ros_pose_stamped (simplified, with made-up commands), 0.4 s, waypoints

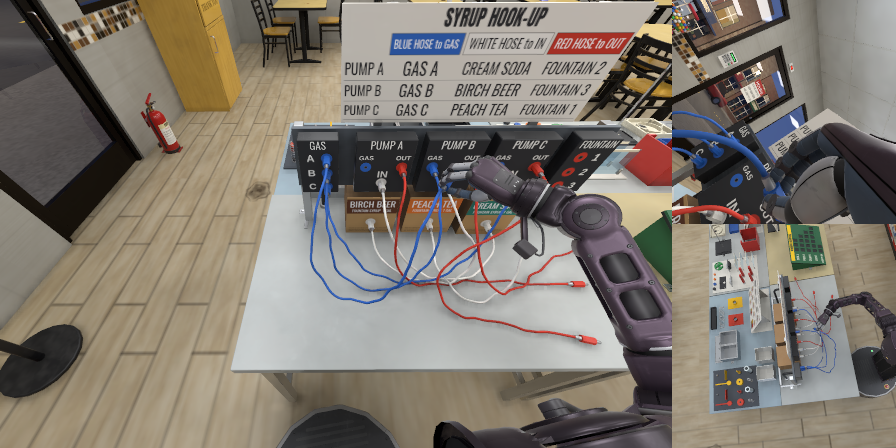R 475 -289 338, 69 32 -65, 39 59 71, 10, tips 14 27 104, 20 49 105, 5 49 106, -9 35 47, -18 35 43. Base. Head -9 49. Camera 127 -15 662, 65 -10 -75, -15 -99 0
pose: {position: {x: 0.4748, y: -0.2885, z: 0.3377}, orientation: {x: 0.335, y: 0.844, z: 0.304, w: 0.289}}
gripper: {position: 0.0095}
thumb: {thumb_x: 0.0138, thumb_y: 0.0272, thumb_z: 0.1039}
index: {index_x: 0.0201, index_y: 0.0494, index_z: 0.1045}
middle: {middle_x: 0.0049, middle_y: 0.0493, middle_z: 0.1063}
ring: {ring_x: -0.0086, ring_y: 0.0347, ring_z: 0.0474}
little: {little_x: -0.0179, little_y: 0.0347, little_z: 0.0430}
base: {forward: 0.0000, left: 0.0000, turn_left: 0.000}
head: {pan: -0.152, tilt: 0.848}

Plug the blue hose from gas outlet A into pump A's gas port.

pose: {position: {x: 0.5335, y: -0.1897, z: 0.3115}, orientation: {x: 0.206, y: 0.894, z: 0.297, w: 0.265}}
gripper: {position: 0.0000}
thumb: {thumb_x: 0.0146, thumb_y: 0.0437, thumb_z: 0.0977}
index: {index_x: 0.0190, index_y: 0.0433, index_z: 0.1026}
middle: {middle_x: 0.0042, middle_y: 0.0381, middle_z: 0.1003}
ring: {ring_x: -0.0083, ring_y: 0.0345, ring_z: 0.0476}
little: {little_x: -0.0176, little_y: 0.0347, little_z: 0.0430}
head: {pan: -0.152, tilt: 0.847}
